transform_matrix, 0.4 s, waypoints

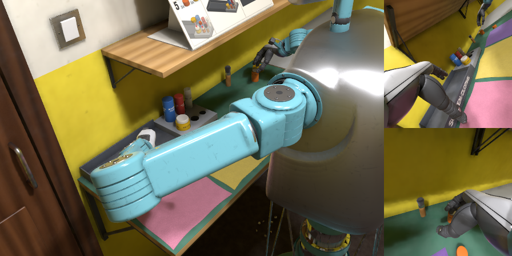R 515 -405 106, 45 39 -81, 68 -73 3, 45, tips 15 18 125, 21 77 126, 4 79 125. L 459 244 117, 27 -26 -93, -68 63 -37, 96, tips 15 12 123, 21 -106 124, 4 -106 125. Base. Camera -217 738 813, 57 -57 -60, -75 -66 -9
right matrix: 0.580 0.682 0.446 0.515 0.561 -0.731 0.388 -0.405 0.591 0.026 -0.806 0.106; gripper: 0.045; thumb: 0.015 0.018 0.125; index: 0.021 0.077 0.126; middle: 0.004 0.079 0.125
left matrix: -0.683 -0.678 0.273 0.459 -0.731 0.633 -0.256 0.244 0.001 -0.374 -0.927 0.117; gripper: 0.096; thumb: 0.015 0.012 0.123; index: 0.021 -0.106 0.124; middle: 0.004 -0.106 0.125
base: 0.000 0.000 0.000

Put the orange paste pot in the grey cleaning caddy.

right matrix: 0.580 0.682 0.446 0.535 0.561 -0.731 0.388 -0.473 0.591 0.026 -0.806 0.088; gripper: 0.048; thumb: 0.015 0.015 0.125; index: 0.022 0.078 0.126; middle: 0.004 0.078 0.125
left matrix: -0.682 -0.678 0.273 0.459 -0.731 0.633 -0.256 0.244 0.001 -0.374 -0.927 0.117
